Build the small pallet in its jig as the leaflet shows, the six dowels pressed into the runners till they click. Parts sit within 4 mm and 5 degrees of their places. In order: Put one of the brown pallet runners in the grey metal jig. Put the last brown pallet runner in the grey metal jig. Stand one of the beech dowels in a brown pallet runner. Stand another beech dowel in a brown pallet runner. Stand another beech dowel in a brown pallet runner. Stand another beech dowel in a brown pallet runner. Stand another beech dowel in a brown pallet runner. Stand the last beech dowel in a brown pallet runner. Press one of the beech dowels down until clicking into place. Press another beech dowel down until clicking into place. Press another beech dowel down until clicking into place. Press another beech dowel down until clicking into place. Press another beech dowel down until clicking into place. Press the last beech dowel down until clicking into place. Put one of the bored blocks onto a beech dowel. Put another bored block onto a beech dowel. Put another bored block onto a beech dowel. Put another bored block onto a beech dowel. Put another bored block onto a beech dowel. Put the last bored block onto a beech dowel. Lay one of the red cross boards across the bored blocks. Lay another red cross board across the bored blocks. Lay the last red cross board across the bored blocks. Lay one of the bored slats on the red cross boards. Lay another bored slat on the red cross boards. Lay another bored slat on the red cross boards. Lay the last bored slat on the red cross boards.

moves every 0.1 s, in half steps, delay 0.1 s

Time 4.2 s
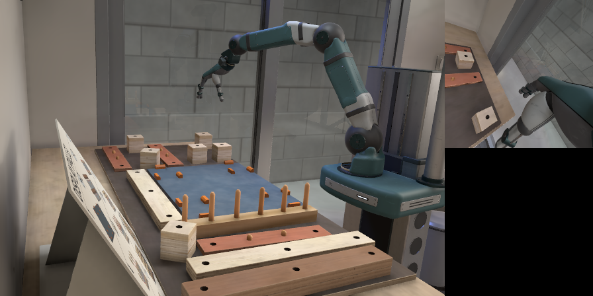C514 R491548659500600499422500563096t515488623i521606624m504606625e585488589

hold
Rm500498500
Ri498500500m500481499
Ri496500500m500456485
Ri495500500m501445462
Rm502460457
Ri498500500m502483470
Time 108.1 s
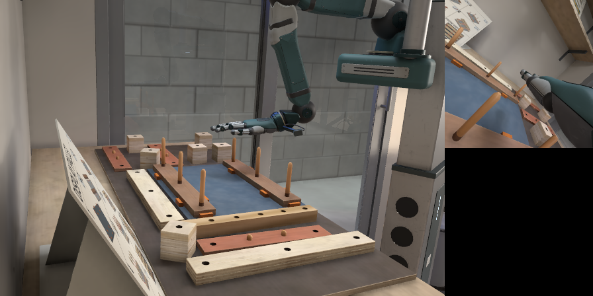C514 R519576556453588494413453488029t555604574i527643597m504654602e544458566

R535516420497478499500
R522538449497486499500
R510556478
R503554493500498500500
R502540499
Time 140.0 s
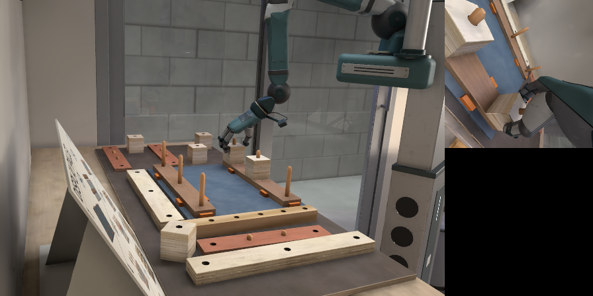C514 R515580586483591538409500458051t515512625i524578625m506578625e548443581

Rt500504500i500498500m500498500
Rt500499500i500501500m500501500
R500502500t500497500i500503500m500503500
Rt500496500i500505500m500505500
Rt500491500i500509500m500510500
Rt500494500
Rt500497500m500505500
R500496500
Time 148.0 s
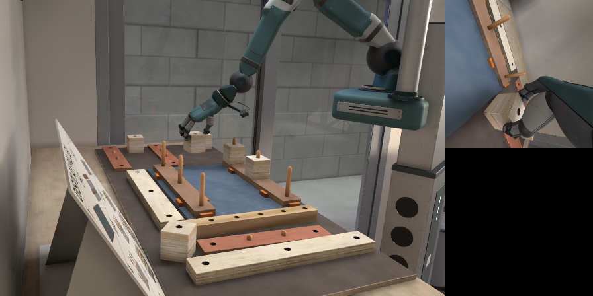C514 R481570581474587542415500447050t515512624i524577625m507577625e561447578

R492458392500480500500
R492456392498480501500
R495456393497480499500
R494456391499480498500
R494458391500480500500
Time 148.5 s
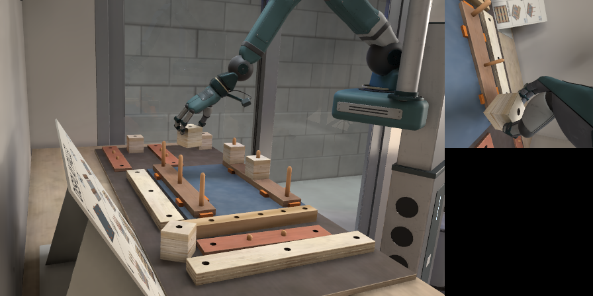C514 R479559554467587536426500433050t515512624i524577625m507577625e566441566

R492460392498482501500
R493472394498482501500
R494486395500482500500
R495506416500486500500
R498518443500492500500
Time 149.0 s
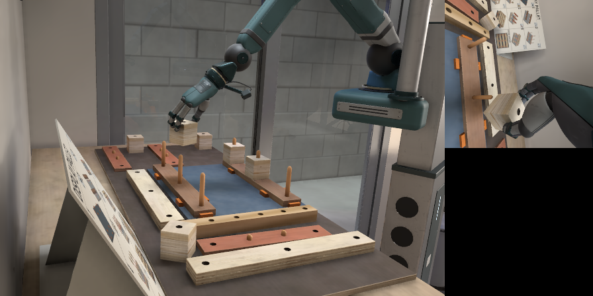C514 R477552527461587531438500421050t515512624i524577625m507577625e570440556

R501516471
R503506489498498501500
R502500496
hold
hold
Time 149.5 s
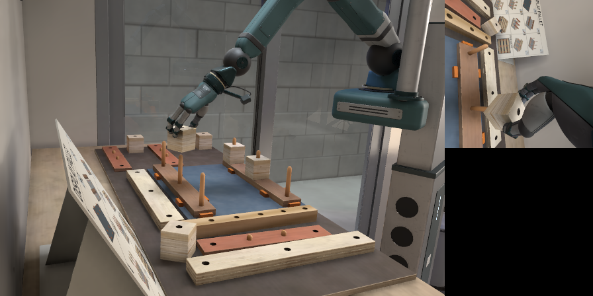C514 R476555522460587529440499420050t515512624i524577625m507577625e568443553

R502510499
R502520499
R502526499
R500526500
R500534500
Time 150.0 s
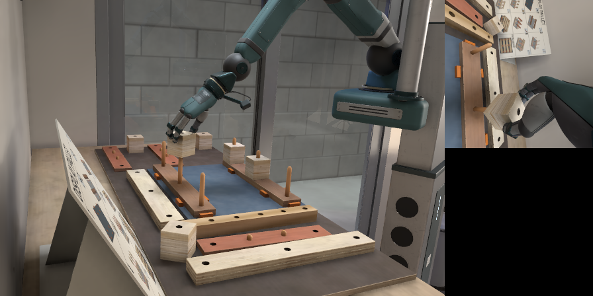C514 R476559521460587529440499420050t515512624i524577625m507577625e566445552

R500542500
R499552498
R500558500
R502558499
R502554499
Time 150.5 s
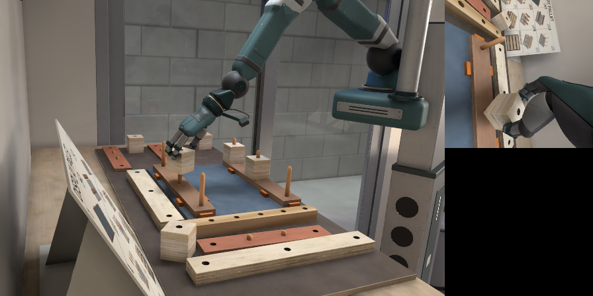C514 R476572521460587529440499420050t515512624i524577625m507577625e561452550

R500540500499502498500
R500526500497506495500
R498510501491512489500
R497502502486520485500
R497498502484524482500
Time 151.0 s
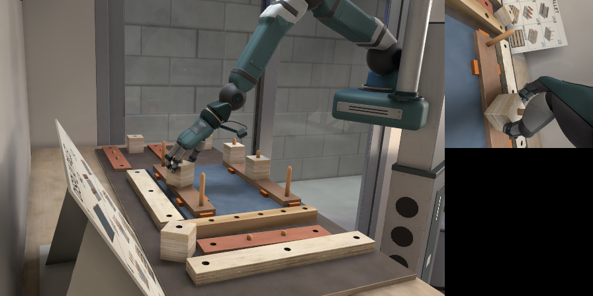C514 R476579521467590527435499424050t515512624i524577625m507577625e557459549

R497498502482526483500
R497498502483526484500
R497500502482526485500
R497500502483528487500
R498500504483528487500
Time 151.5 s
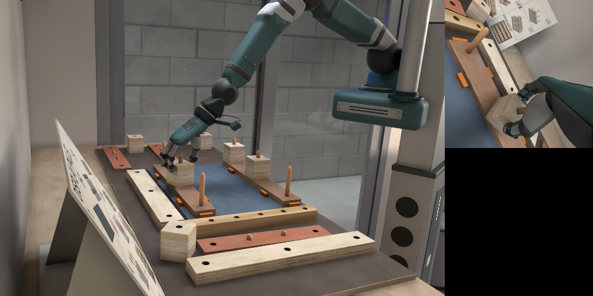C514 R476579522486597518419499441050t514512624i524577625m507577625e557459550

R499500503482526490500
R498500501483524492500
R498500501487520494500
R498500501490514495500
hold
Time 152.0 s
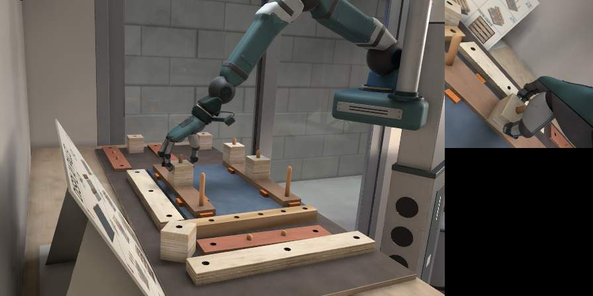C514 R475579522496600507409499459050t514512624i524577625m507577625e556459551

R500500500499502498500
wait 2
Rt501512499i500494499m499494499
Rt500504500i500498500m500498500
Rt500499500i500501500m500501500
Rt500497500i500503500m500503500
Rt500495500i500505500m500505500
Rt501491500i500511500m500511500
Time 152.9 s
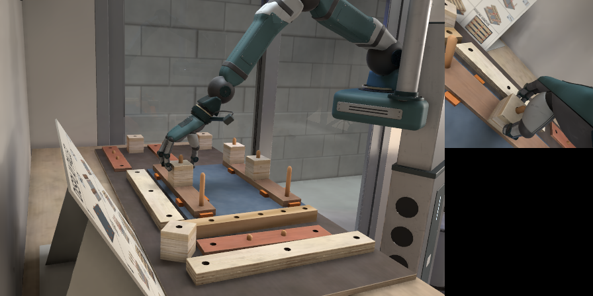C514 R475579522497600506408500461054t514510624i524579625m507579625e556460551

Rt501495500i500509500m500509500
Rt501498500m500505500
R501496502
R501476502t500501500
R501454494
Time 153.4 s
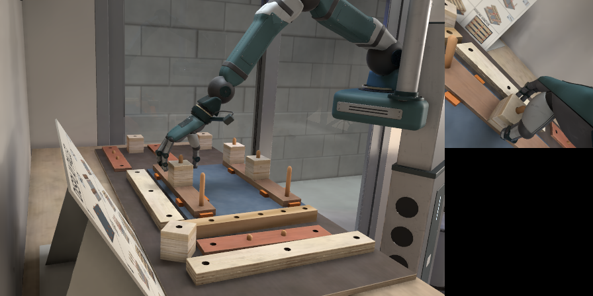C514 R476579522497600506408500461070t515504625i524589625m507589625e556459551

R504442472502490503500
R508444444506480506500
R510460417509472506500
R512478401509468506500
R514486393510466508500
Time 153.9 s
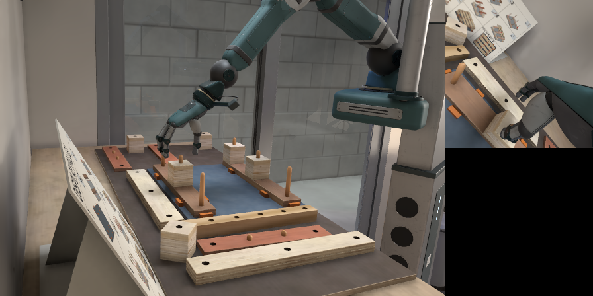C514 R477567512493599509413498450069t515504625i524589625m507589625e561453548

R515488390509466511500
R515488387509466511500
R517488386509466511500
R517494386509466511500
R515502387508466514500
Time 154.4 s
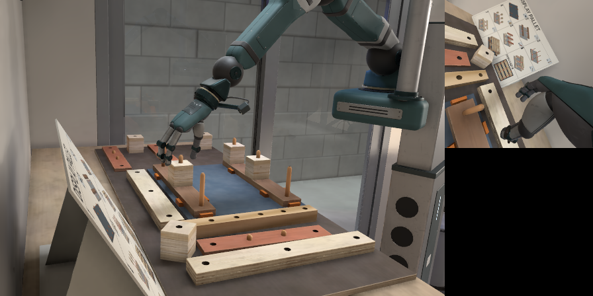C514 R479564484481597514433498426069t515505625i524589625m507589625e564457536

R516516389508468514500
R516526389507468512500
R517532391507470512500
R516534392507470515500
R517534393507470515500
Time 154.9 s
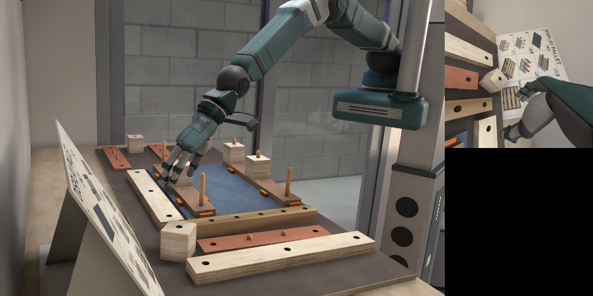C514 R482568456467593514457499410069t515505625i524589625m507589625e566471524

R516534401506474513500
R512538424504480510500
R508542453501488506500
R504528479
R502510492
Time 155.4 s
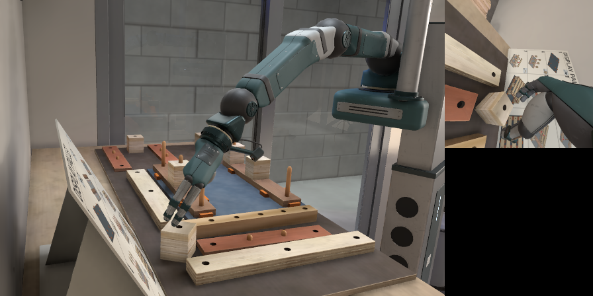C514 R485577434456589511476501403069t515505625i524589625m507589625e568492515

hold
hold
R500516500499498503500
R500532500
R501538502501498502500
